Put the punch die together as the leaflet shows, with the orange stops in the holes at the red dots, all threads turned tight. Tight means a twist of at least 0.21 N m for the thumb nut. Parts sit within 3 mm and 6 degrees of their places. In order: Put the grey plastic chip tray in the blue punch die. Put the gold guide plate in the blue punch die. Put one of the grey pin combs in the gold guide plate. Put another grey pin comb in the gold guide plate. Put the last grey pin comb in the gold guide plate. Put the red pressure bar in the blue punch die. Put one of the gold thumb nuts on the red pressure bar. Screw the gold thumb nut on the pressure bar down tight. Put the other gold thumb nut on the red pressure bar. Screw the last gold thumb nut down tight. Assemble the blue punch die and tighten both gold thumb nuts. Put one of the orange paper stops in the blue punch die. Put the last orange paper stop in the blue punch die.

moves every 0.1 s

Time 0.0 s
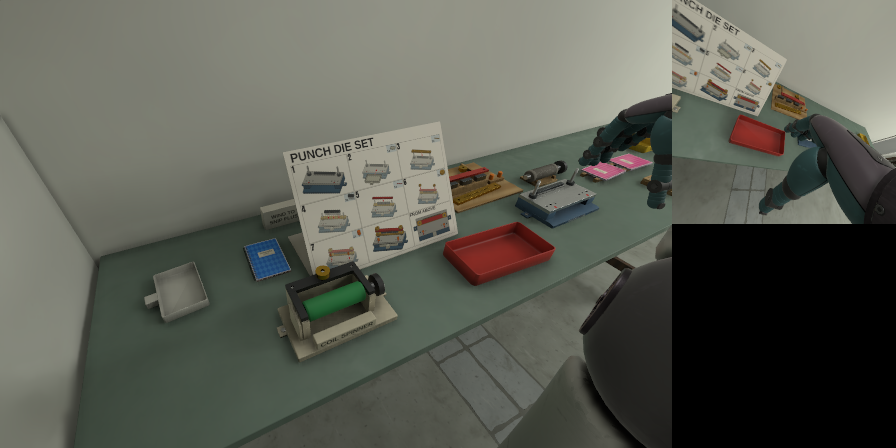C537 R599552349500600500491500600096t515488623i521606624m504606625r487607622l472604602e542531269

R500500499
R500498499
R500495499e500496500
R500491499e500491500
R500486499e500485500
R500481499e500480500
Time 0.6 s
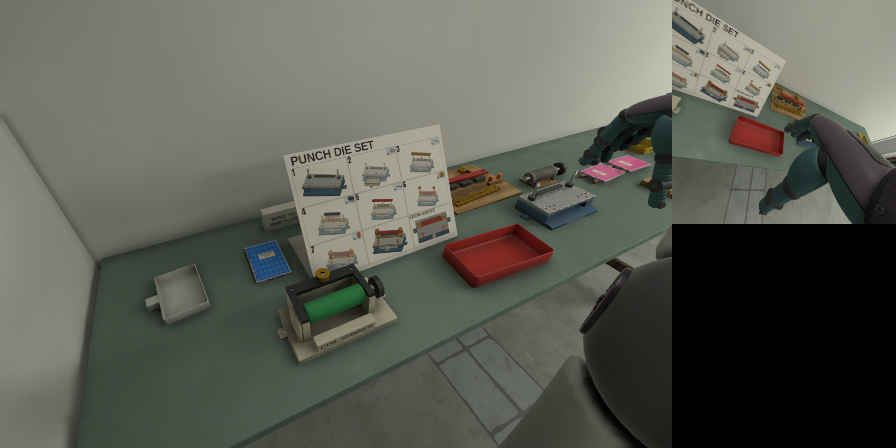C537 R599552349500600500491500600096t515488623i521606624m504606625r487607622l472604602e543531269

R500476499e500477500
R500472500e501475501
R500468500e502475502
R500470500e501475501
R500473499e500475500
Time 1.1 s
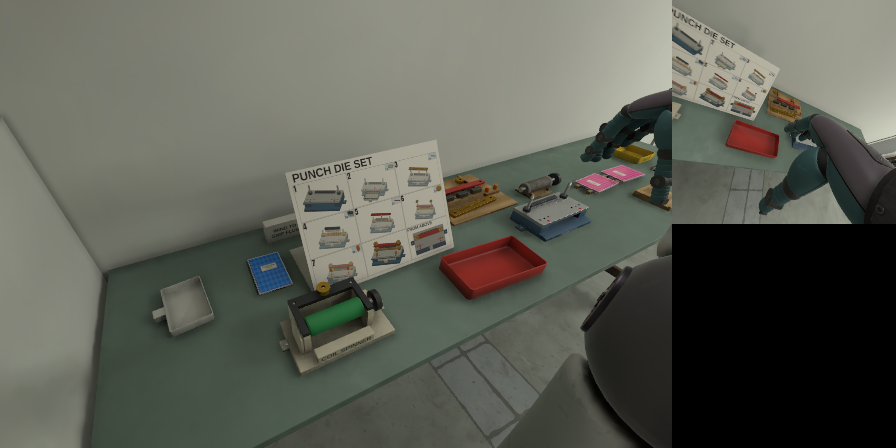C537 R599550349500600500491500600096t515488623i521606624m504606625r487607622l472604602e543531269

R500475499e500475499
R500475499e500475500
R500474499e500475500
R500475499e499475500
R500474499e500475500
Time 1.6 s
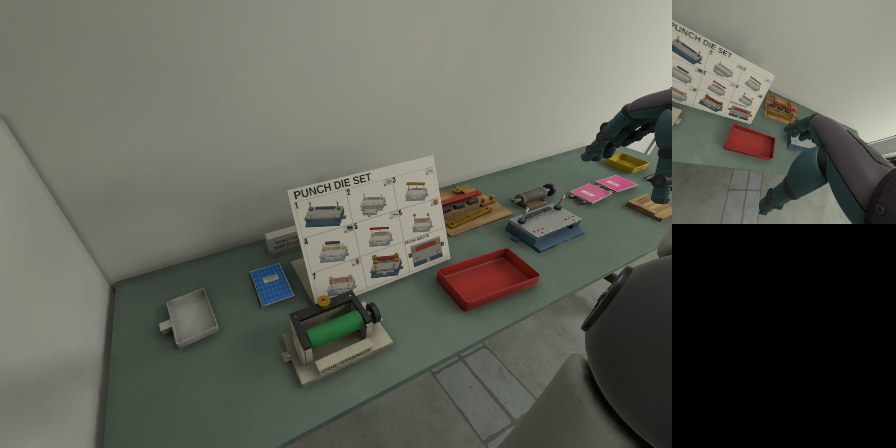C537 R599550349500600500491500600096t515488623i521606624m504606625r487607622l472604602e543531269

R500475499e500475500
R499475500e500475499
R500475500e500475500
R500475499e500475500
R500475499e499475500
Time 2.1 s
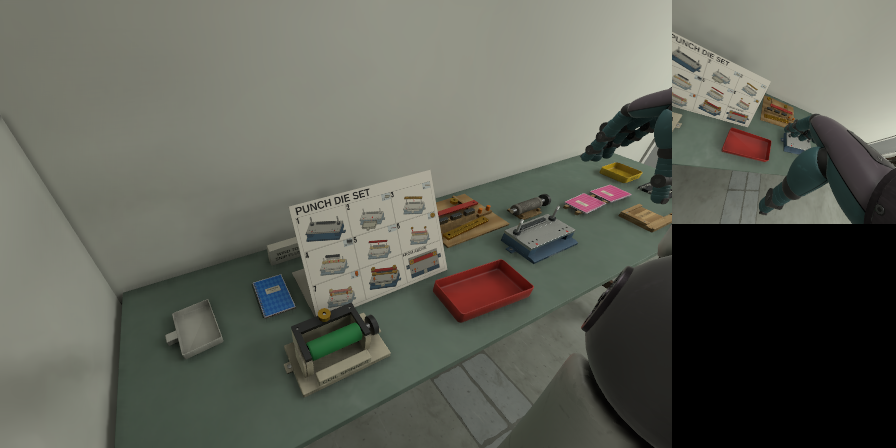C537 R599550349500600500491500600096t515488623i521606624m504606625r487607622l472604602e543531269

R500475499e500475500
R500475499e500475500
R500474499e500475500
R500475499e499475500
R499475499e500475500
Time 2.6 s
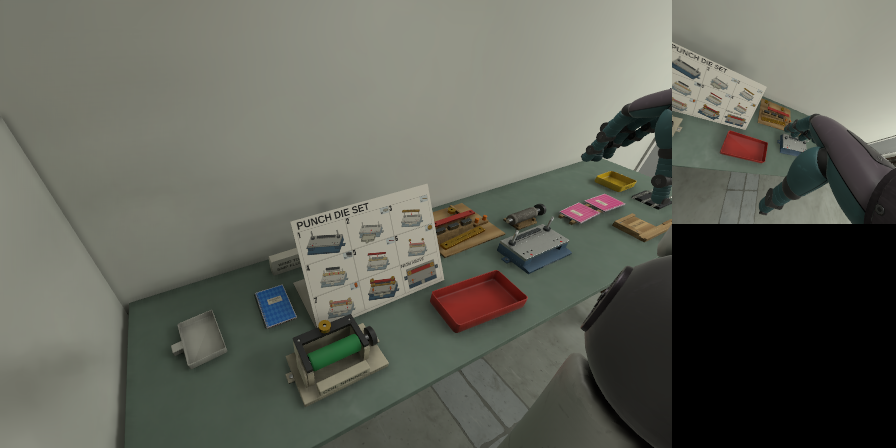C537 R599550349500600500491500600096t515488623i521606624m504606625r487607622l472604602e543531269

R499476500e500475500
R500475500e500475499
R500475499e500474500
R500475499e500474500
R500474499e500474500
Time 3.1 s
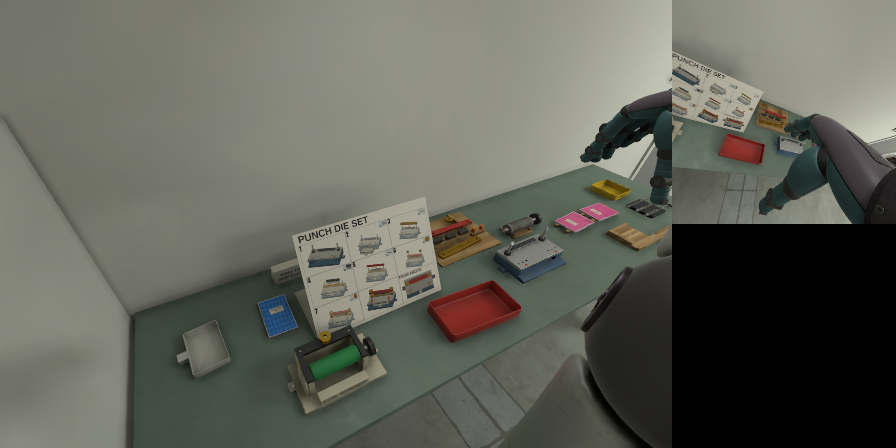C537 R599551349500600500491500600096t515488623i521606624m504606625r487607622l472604602e543531269

R500473499e500474500
R500474499e500474500
R500476499e499474499
R500480499e498474498
R500484499e498479499
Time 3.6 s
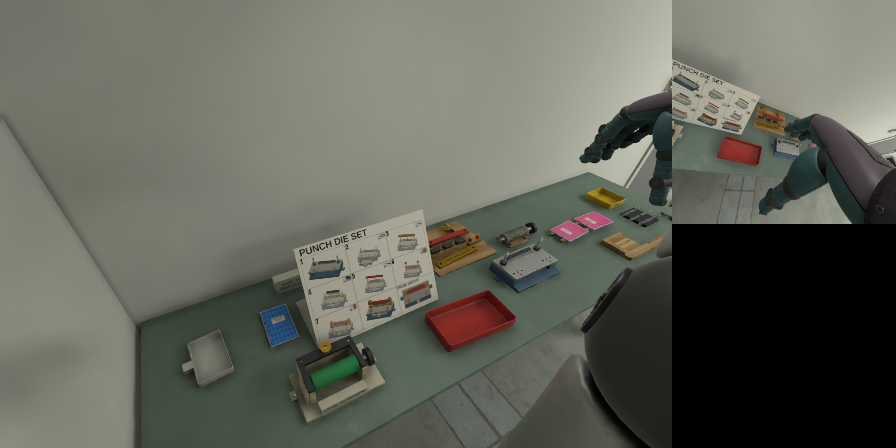C537 R599551349500600500490500600096t515488623i521606624m504606625r487607622l472604602e543531269

R500490499e499487499
hold
hold
hold
hold
Ri499500500m500491500r500498500
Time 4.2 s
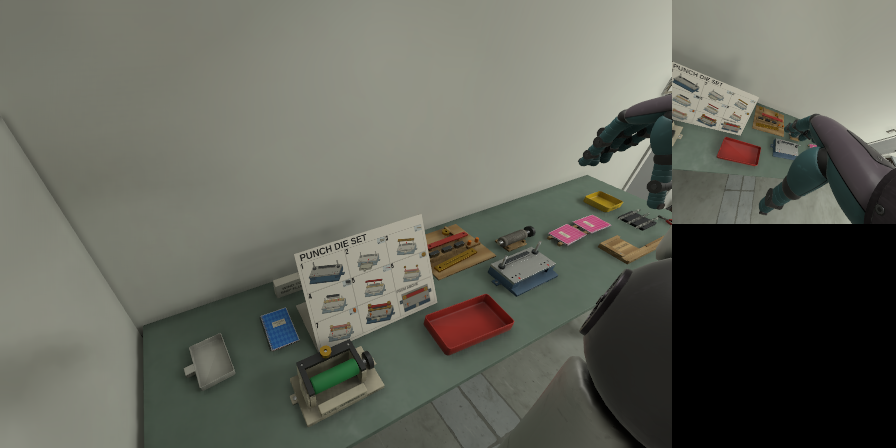C537 R599552349500600500491500600096t515488623i521606624m504606625r487607622l472604602e542531268

Ri497500500m500470494r500475500l501490505
Ri495500500m501447474r501445484l504460505
Ri495500500m502448453r502440459l507438484
R500499499m502469456r503460446l506447457
Rr502485464l503474455
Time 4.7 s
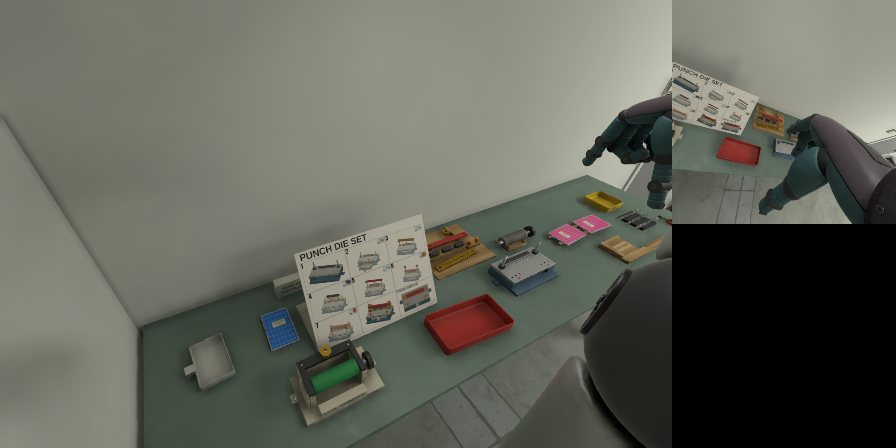C537 R599552349500600500491500600072t515488623i515605624m506544579r490540576l479538578e542531268

Rr501498486l500497472
Rr500500498l500500493
Rr500501496l500501496
hold
Rl501500498
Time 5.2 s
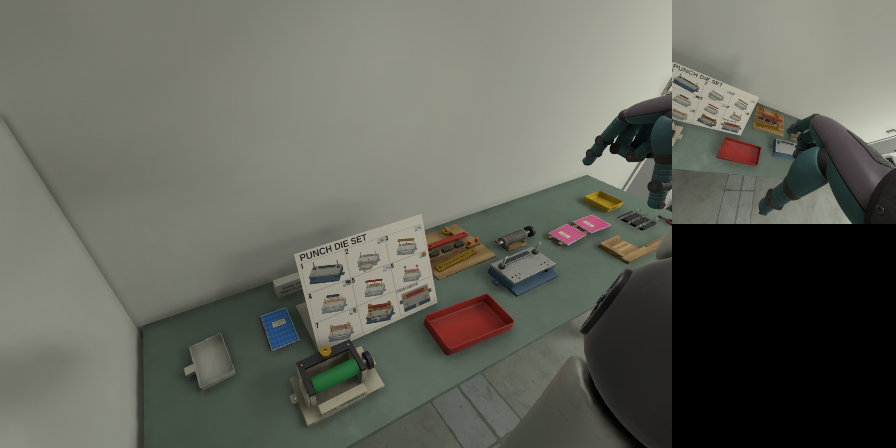C537 R599552349500600500491500600072t515488623i515605624m506544575r490540567l479539560e543531269

hold
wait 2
R492504500t500510502i500484502
R483509501500499500500t500512502i500483502
R469517502500498500500t500512501i500485501
R458523502500497500500t500510500i500489500
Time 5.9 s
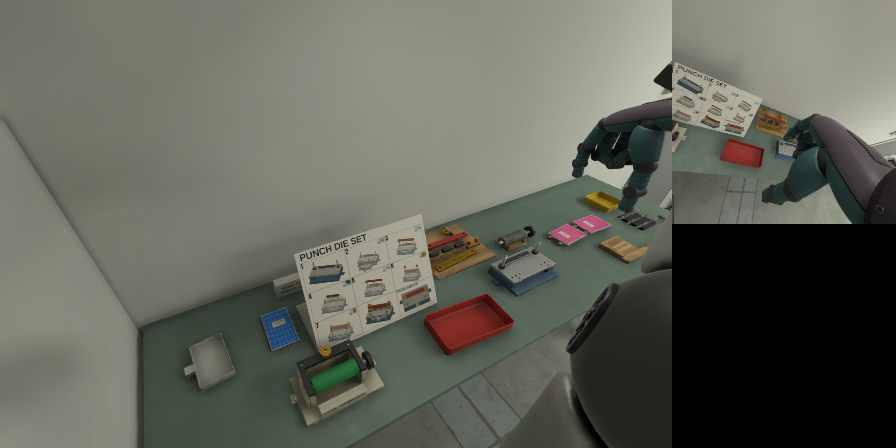C537 R592556350500600500489500599051t515500625i515588626m506544575r490540567l479539560e539531266

R447530503500496500500t500509500i500489500
R440535504500496500500t500510500i500489500
R435538504500496500500t500510500i500491500
R433539504500496500500t500509500
R433538504500495500500t500509500
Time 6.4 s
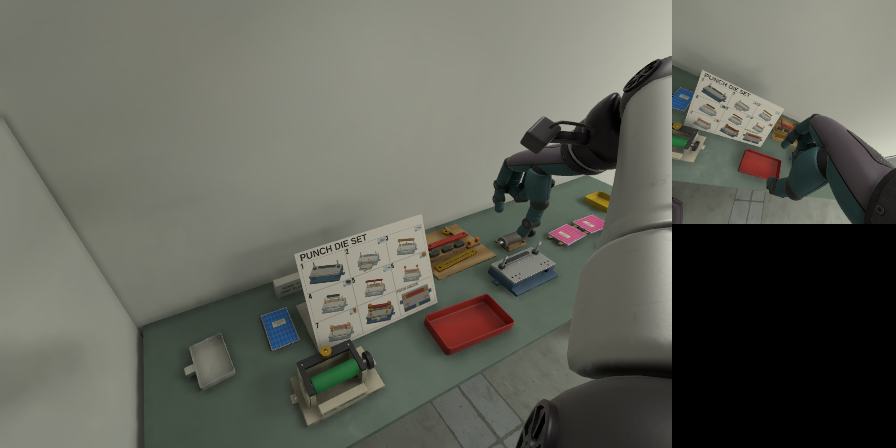C537 R565572352500600499483501599030t515514625i515574626m506544574r490540567l479539560e527531254

R434538505501495500500t500502499i500494499r500500499
R435539505501496500500t501514497i502482496m500500497r500500497l500500498
R435539505500496500500t500503499i500496499m500499500r500500499l500501500
R434539505500496500500t501515498i501490498m500500498r500500498l500501498e493503487
R434539505500495500500t499497501i498511502m500500502r500500501l500500501e496502491
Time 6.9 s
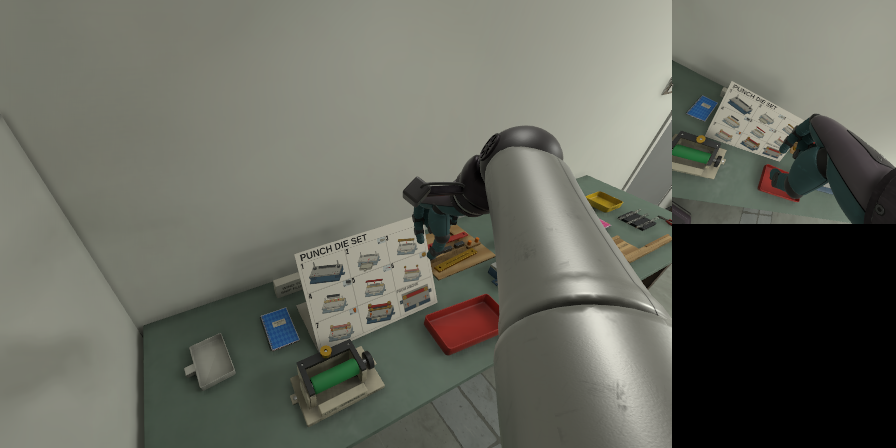C537 R535590355500600500476501597011t516527623i516563624m506543573r490540565l479539559e522533245

R434539505500496500500e499501495
R434539504500496501500
R435539504501496501500
R435538505501495501500i500501500
R435538505501495500500t500499500
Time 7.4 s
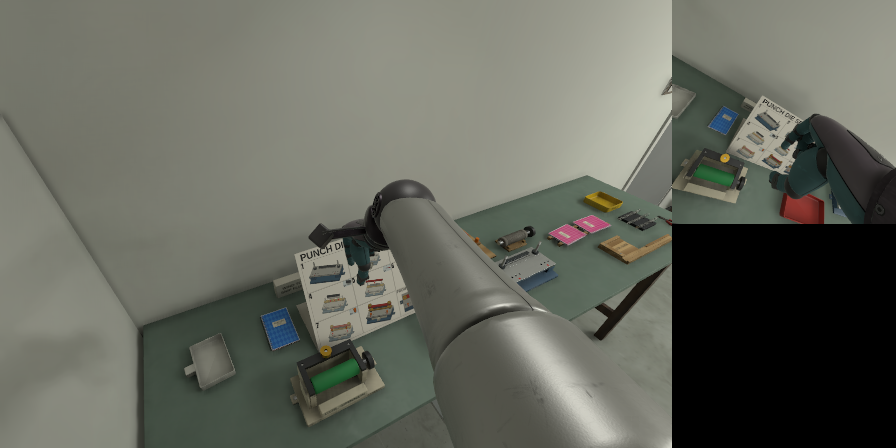C537 R506607357501600500470500595022t515521624i515573625m506544575r490540566l479539560e524533246

R436538505500496500500
R442535504500496501500
R448530504
R451527504501497501500
R448528504501496501500e526506568
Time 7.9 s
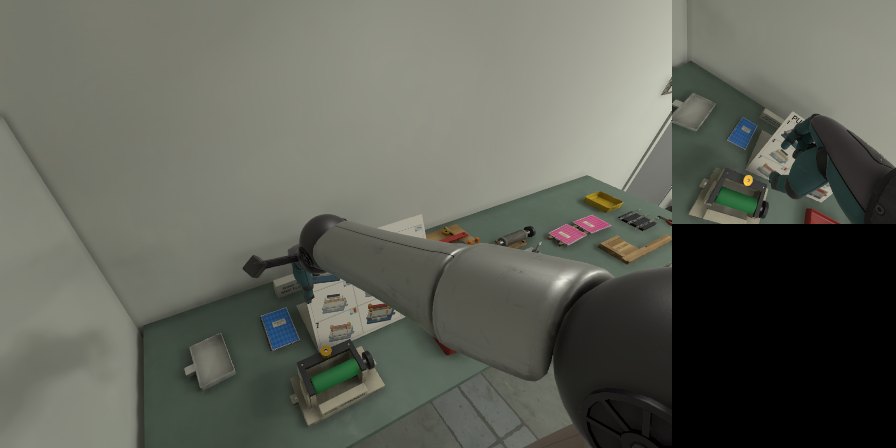C537 R481622359501600499465501594023t515520624i515573625m506544575r490540566l479539560e537531266

R443532505501496501500
R439536505501496501500
R436538505501496500500
R434539504501496500500
R434539504501496500500
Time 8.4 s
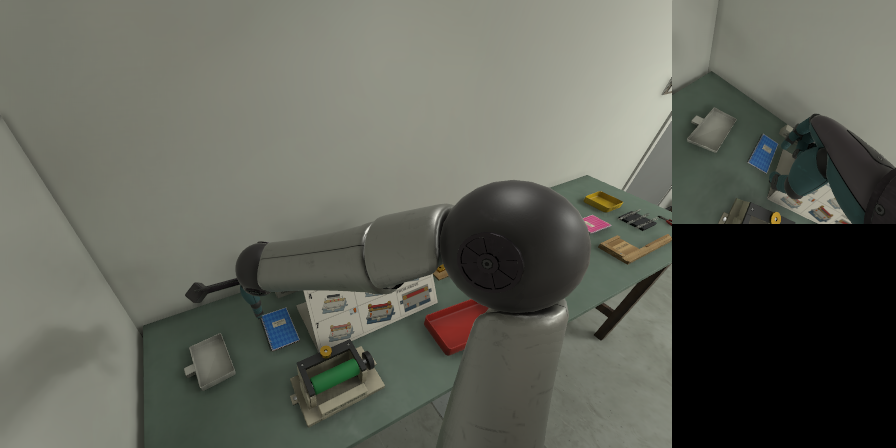C537 R453639361500600499458501591023t515520624i515573625m506544575r490540566l479539560e533537296

R435538504501496500500e454531550
R435538504501496501500
R436538505501496501500
R435538505501496501500
R436538505501496500500
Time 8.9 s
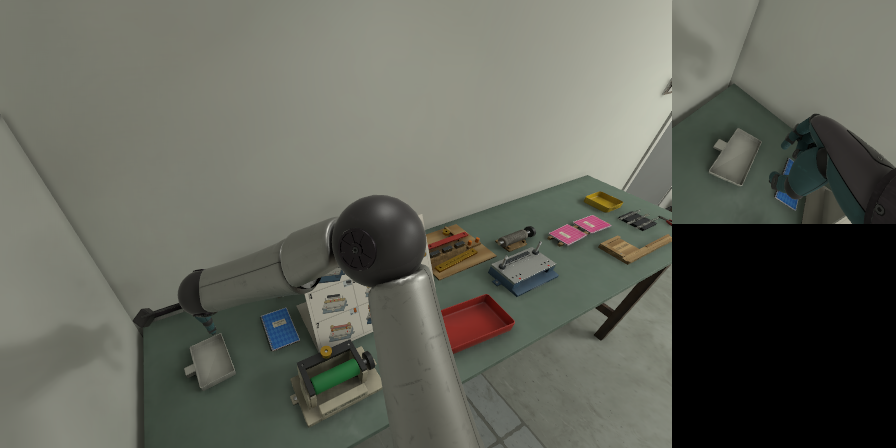C537 R424656363500600500452501588023t515520624i515573625m506544575r490540566l479539560e511553315

R437540505501496500500e449549524
R444545505500496501500
R452550505500497501500
R469550504
R484546502
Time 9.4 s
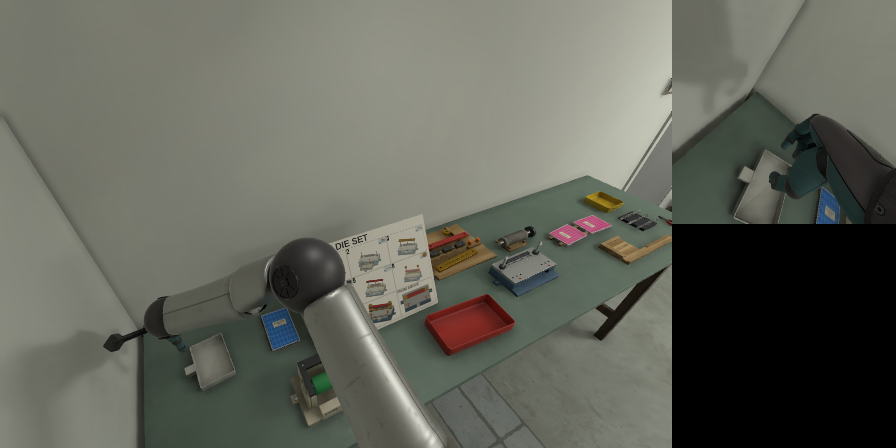C537 R402678365501600499448501585023t515520624i515573625m506544575r490540566l479539560e491574323

R496535501501500501500
R501524501
R502512500
hold
hold
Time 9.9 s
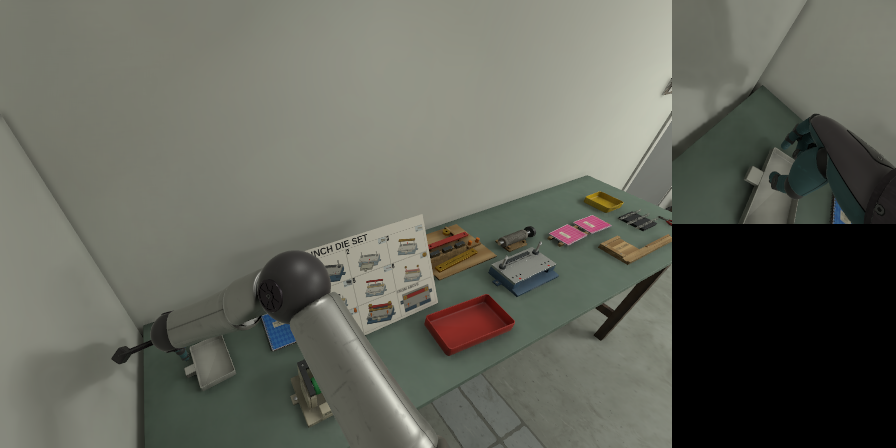C537 R402687365500600500448500585023t515520624i515573625m506544575r490540566l479539560e486580324

hold
hold
hold
R502498500
R502497499
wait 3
R502505495e499504502
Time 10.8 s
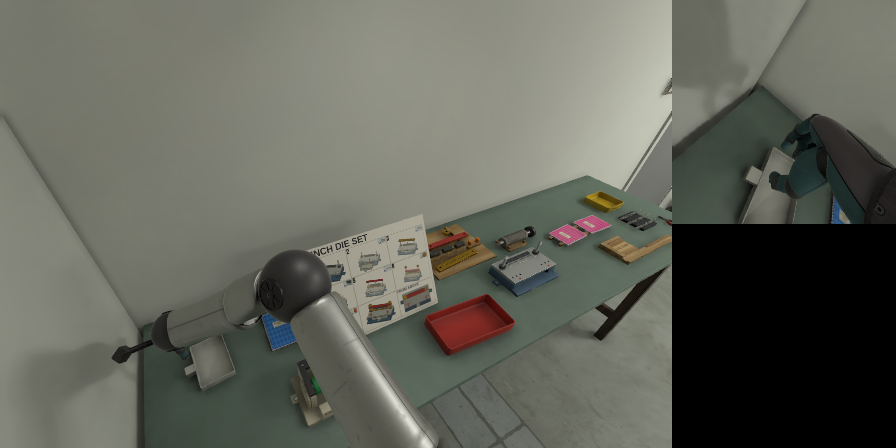C537 R402686365500600500448500585023t515520624i515573625m506544575r490540566l479539560e486580324

R502510491
R502517486
R501520485
R502522488
R502523492
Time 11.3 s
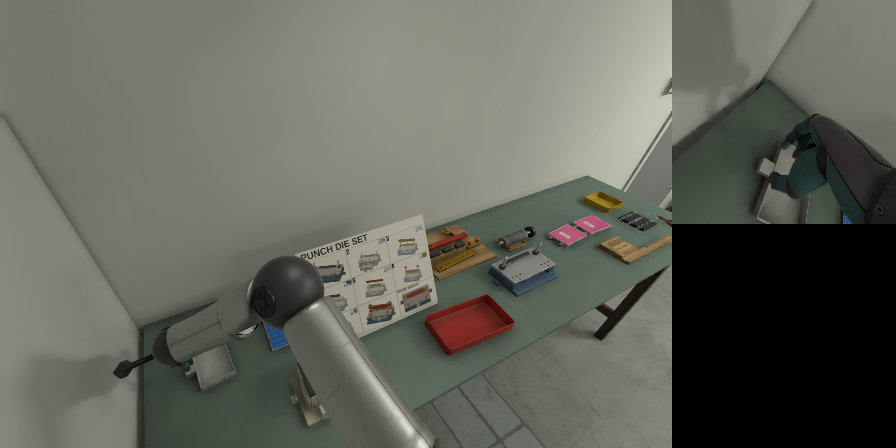C537 R402694361500600500448500585023t515520624i515573625m506544575r490540566l479539560e483583323

R502523496
R501521498t500504500i500495500
R501518499
R501513500t500504500i500495500
R501508499t500504500i500495500
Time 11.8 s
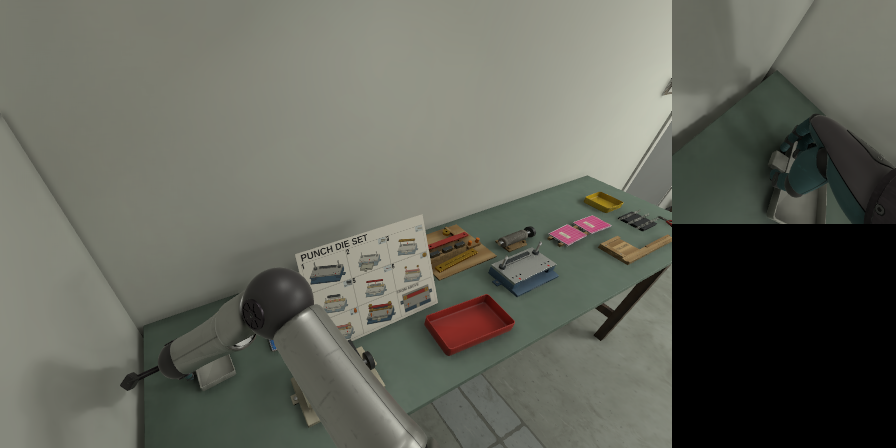C537 R402703360500600500448500586017t515524624i515569625m506544575r490540566l479539560e480588322

Ri500495500
Rt500503500i500495500
Rt500503500i500494500
Rt500504500i500494500
Ri501495498
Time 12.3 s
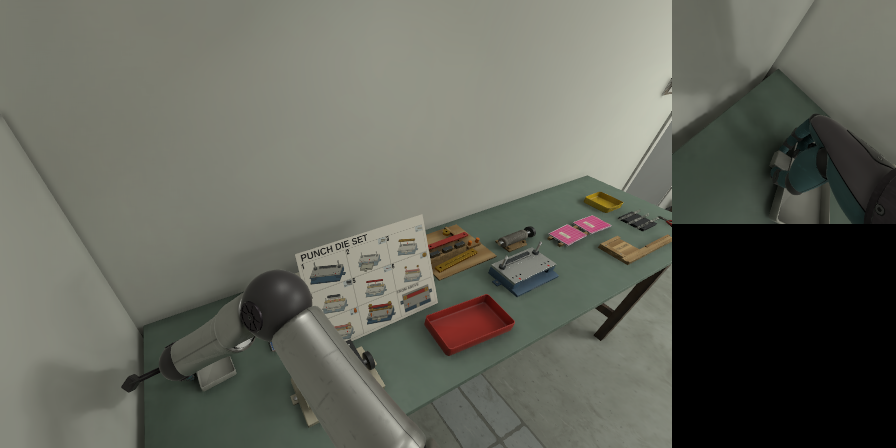C537 R402704360500600500448500585011t515527624i515563626m506544575r490540566l479539560e479589322

Rt501515496i502485495m500500497r500501498l500501498
Rt503525491i505476490r500500497l501500497
Rt503528489i505474489m500500497
R501495500t503528489i503472488m500500497r500500497l501500497
R501488499m500500497r500500497
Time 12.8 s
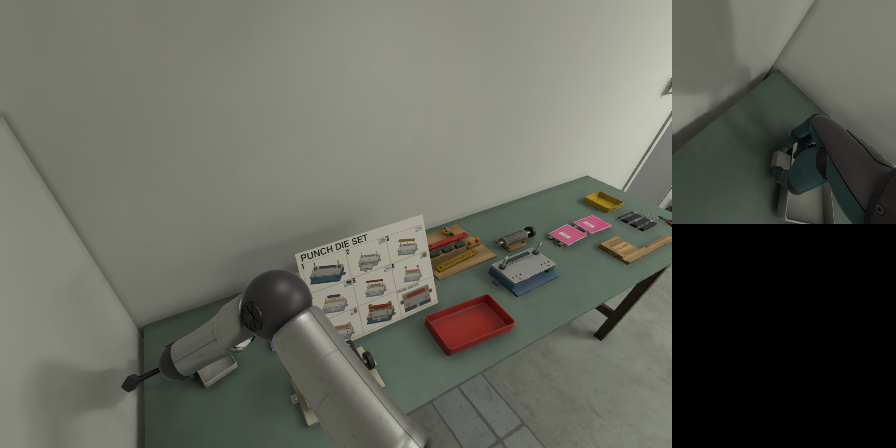C537 R402703360500600500448500585008t513530624i517562626m506544570r491540562l479539556e480588322

R501479499t507527490m500500497l500500498
R501472499m500500497r500500497l500500498e510486501
R501464499e513482501
R501454500m500500497r499501497l500501498e516476500
R501444499e519470497
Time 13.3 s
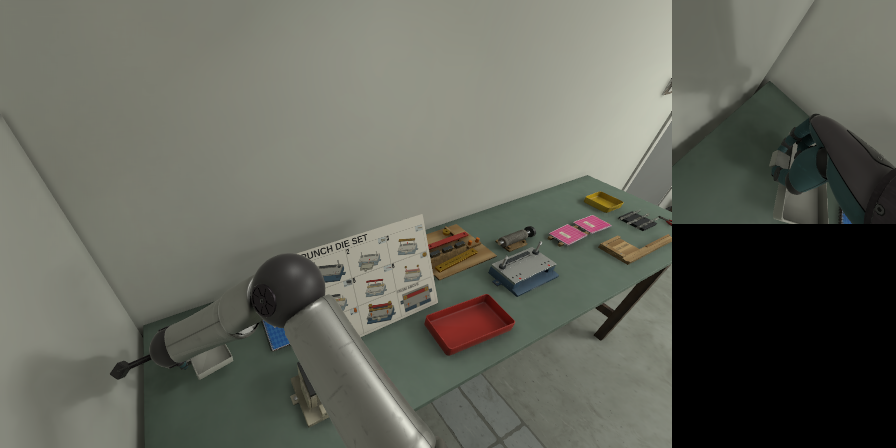C537 R402688360500600500448500586008t515529624i518562626m506544566r490540558l479540553e484581322

R501435499m500500497l500501498e522468496
R501431499e524468494
R501428499t506527489m500501498r500501499l500501499e524470493
R503428498e523471492
R505427496e523472491
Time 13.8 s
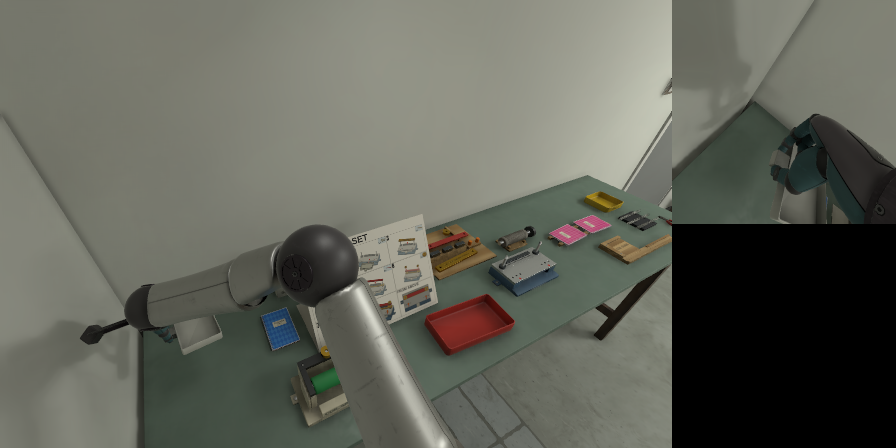C537 R402658360500600500448500586009t517530624i518562626m506545563r490541557l478541552e495566319

R512431491t504527490i503472487r500501499l500501499e526469487
R521437482e530466482
R532451473e534464477
R541469465e535464473
R543485463
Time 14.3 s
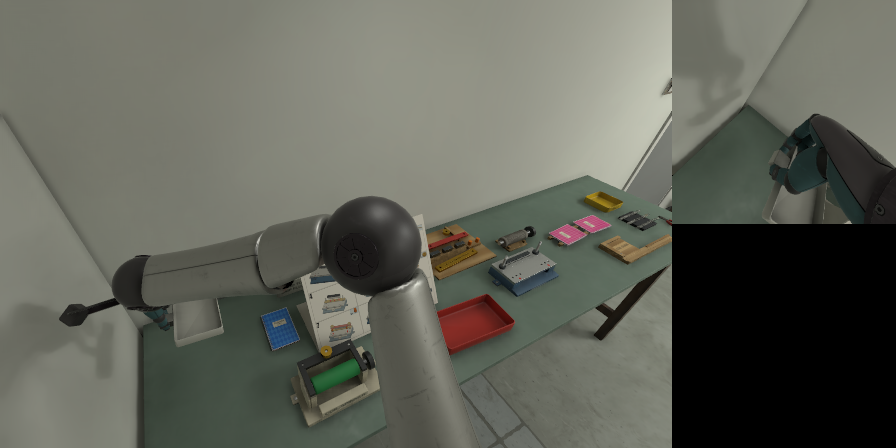C537 R414636350500600500448500585009t518529624i515562625m506545563r490542556l478542551e509550310

R540495466
R531499474
R522500482
R513500489t500527490i505473488r500501500
hold
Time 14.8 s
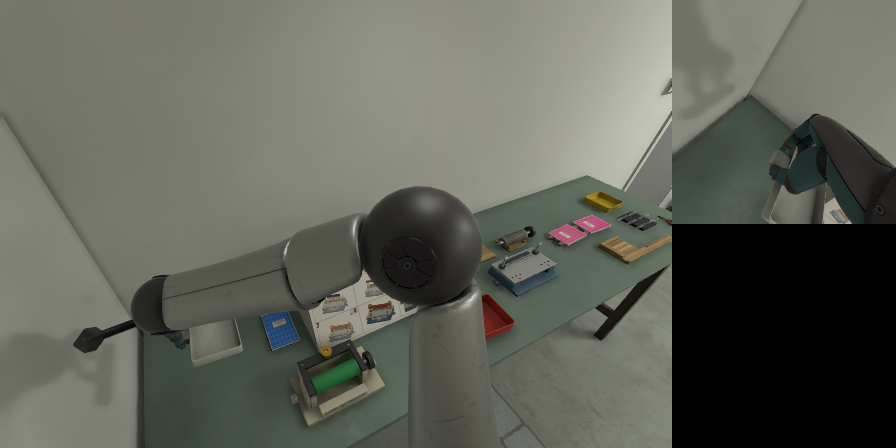C537 R424635341500600500448500586009t518529624i516562626m506545563r490543556l478542551e517542301

R504499498
R502499499
hold
hold
hold
hold
R501499498
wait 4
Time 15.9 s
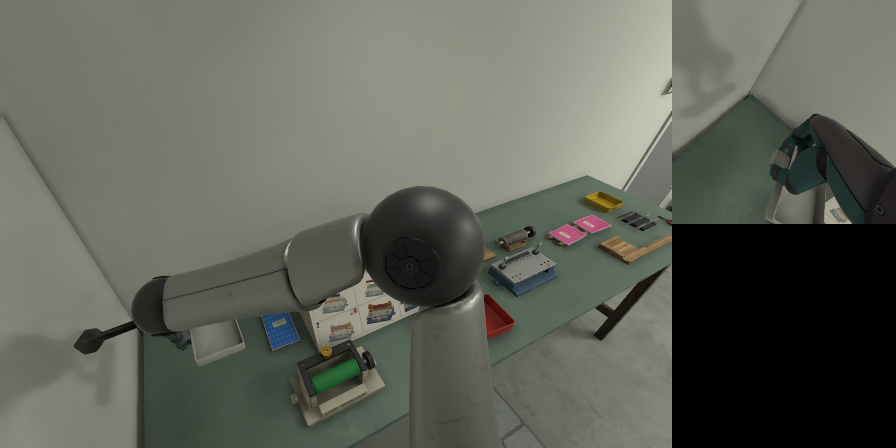C537 R425635341500600500448500586009t517529624i516562626m506545563r490543556l478542551e518541301

B502496502
B505489505
B508480509
B512472512
B515465515
